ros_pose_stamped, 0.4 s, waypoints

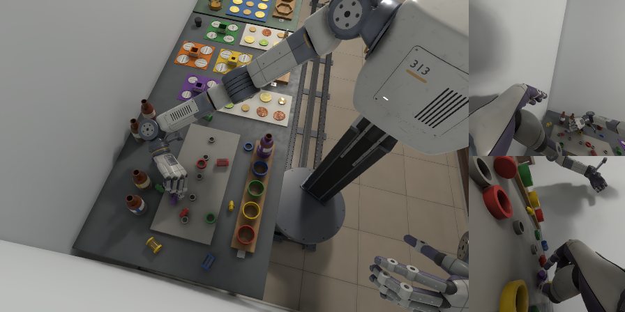R 563 -370 29, 58 41 -70, -17 90 39, 11, tips 15 28 124, 15 66 125, 6 44 68, -10 40 61, -22 39 55. L 425 113 414, -9 -85 -52, -85 34 -41, 96, tips 15 11 123, 21 -104 125, 4 -104 125, -13 -105 122, -28 -103 103. Base. Camera 662 -72 860, -37 -27 -89, -67 74 5
right_pose: {position: {x: 0.5626, y: -0.3699, z: 0.0289}, orientation: {x: -0.018, y: 0.922, z: 0.218, w: 0.320}}
right_gripper: {position: 0.0115}
right_thumb: {thumb_x: 0.0148, thumb_y: 0.0284, thumb_z: 0.1240}
right_index: {index_x: 0.0150, index_y: 0.0659, index_z: 0.1247}
right_middle: {middle_x: 0.0064, middle_y: 0.0439, middle_z: 0.0680}
right_ring: {ring_x: -0.0095, ring_y: 0.0403, ring_z: 0.0612}
right_little: {little_x: -0.0218, little_y: 0.0390, little_z: 0.0554}
left_pose: {position: {x: 0.4246, y: 0.1129, z: 0.4136}, orientation: {x: 0.405, y: -0.772, z: 0.410, w: 0.270}}
left_gripper: {position: 0.0960}
left_thumb: {thumb_x: 0.0151, thumb_y: 0.0109, thumb_z: 0.1234}
left_index: {index_x: 0.0211, index_y: -0.1037, index_z: 0.1249}
left_middle: {middle_x: 0.0040, middle_y: -0.1044, middle_z: 0.1253}
left_ring: {ring_x: -0.0125, ring_y: -0.1049, ring_z: 0.1216}
left_little: {little_x: -0.0282, little_y: -0.1032, little_z: 0.1029}
base: {forward: 0.0000, left: 0.0000, turn_left: 0.000}

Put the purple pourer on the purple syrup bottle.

right_pose: {position: {x: 0.5648, y: -0.3746, z: 0.0441}, orientation: {x: -0.041, y: 0.937, z: 0.187, w: 0.292}}
right_gripper: {position: 0.0111}
right_thumb: {thumb_x: 0.0149, thumb_y: 0.0285, thumb_z: 0.1240}
right_index: {index_x: 0.0148, index_y: 0.0655, index_z: 0.1250}
right_middle: {middle_x: 0.0065, middle_y: 0.0440, middle_z: 0.0736}
right_ring: {ring_x: -0.0095, ring_y: 0.0402, ring_z: 0.0643}
right_little: {little_x: -0.0208, little_y: 0.0390, little_z: 0.0574}
left_pose: {position: {x: 0.4244, y: 0.1134, z: 0.4135}, orientation: {x: 0.407, y: -0.772, z: 0.406, w: 0.272}}
left_thumb: {thumb_x: 0.0151, thumb_y: 0.0113, thumb_z: 0.1235}
left_index: {index_x: 0.0211, index_y: -0.1034, index_z: 0.1245}
left_middle: {middle_x: 0.0039, middle_y: -0.1046, middle_z: 0.1253}
left_little: {little_x: -0.0282, little_y: -0.1033, little_z: 0.1032}
base: {forward: -0.0003, left: 0.0003, turn_left: -0.001}
